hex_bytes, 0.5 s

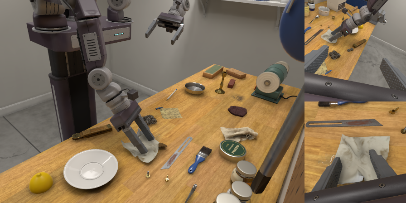R 12 477 562, 59 79 -20, -32 0 -95, 59. L 48 214 951, -39 44 -81, -91 -8 40, 110. Camera 1395, 3 49 87, 100 -6 0

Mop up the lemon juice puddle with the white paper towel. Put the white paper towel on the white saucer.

82081E81B8008007FF7567FF8007FF801800800000
